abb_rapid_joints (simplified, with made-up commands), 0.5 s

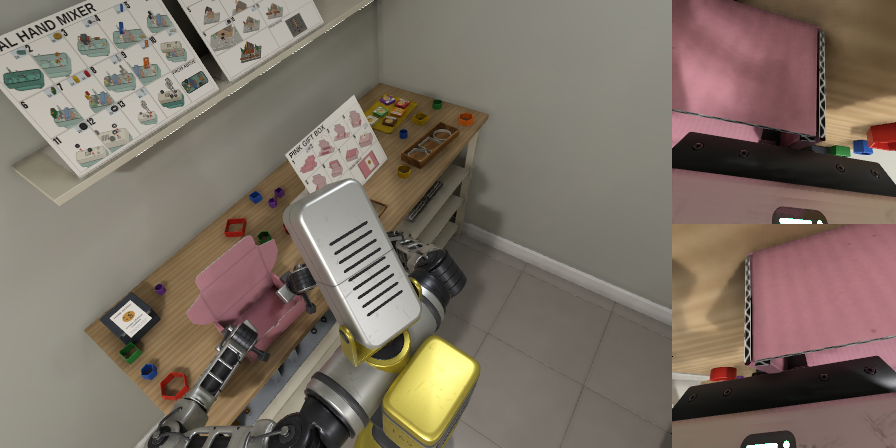R joints 45 30 -68 103 21 -80 66, 503 -105 23, 57 -1 -82, 2 100 -1, 9. L joints 65 36 -93 104 31 -69 81, 507 120 24, 58 -1 -82, 1 100 0, 9. Torso joints 463. Base. Camera -174 271 1133, 49 -46 -74, -76 -65 -10
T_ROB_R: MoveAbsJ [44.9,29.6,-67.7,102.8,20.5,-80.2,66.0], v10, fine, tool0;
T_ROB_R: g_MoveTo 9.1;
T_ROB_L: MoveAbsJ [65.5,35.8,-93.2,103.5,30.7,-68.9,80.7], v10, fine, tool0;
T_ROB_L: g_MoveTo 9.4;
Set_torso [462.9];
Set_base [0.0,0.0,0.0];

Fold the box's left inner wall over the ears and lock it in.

T_ROB_R: MoveAbsJ [44.6,30.0,-67.7,103.8,19.6,-80.2,66.5], v10, fine, tool0;
T_ROB_R: g_MoveTo 22.1;
T_ROB_L: MoveAbsJ [65.5,36.5,-93.2,105.0,29.7,-69.4,80.9], v20, fine, tool0;
T_ROB_L: g_MoveTo 22.2;
Set_torso [461.9];
